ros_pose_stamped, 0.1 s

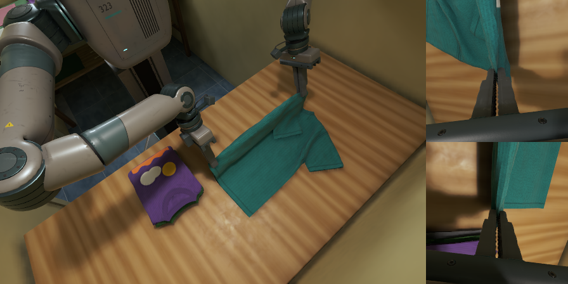R 553 -73 907, 39 -1 -92, 92 -3 39, 4. L 566 362 906, 39 -1 -92, -92 3 -39, 5. Base. Camera 804 -192 1540, -43 23 -87, 64 76 -11
right_pose: {position: {x: 0.5535, y: -0.0727, z: 0.9068}, orientation: {x: 0.703, y: 0.683, z: 0.139, w: 0.143}}
right_gripper: {position: 0.0043}
left_pose: {position: {x: 0.5660, y: 0.3615, z: 0.9065}, orientation: {x: -0.682, y: 0.703, z: -0.142, w: 0.141}}
left_gripper: {position: 0.0046}
base: {forward: 0.0000, left: 0.0000, turn_left: 0.000}

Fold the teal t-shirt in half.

right_pose: {position: {x: 0.5301, y: -0.0719, z: 0.8852}, orientation: {x: 0.702, y: 0.682, z: 0.142, w: 0.144}}
right_gripper: {position: 0.0032}
left_pose: {position: {x: 0.5423, y: 0.3630, z: 0.8847}, orientation: {x: -0.682, y: 0.703, z: -0.145, w: 0.141}}
left_gripper: {position: 0.0027}
base: {forward: -0.0001, left: -0.0001, turn_left: 0.000}
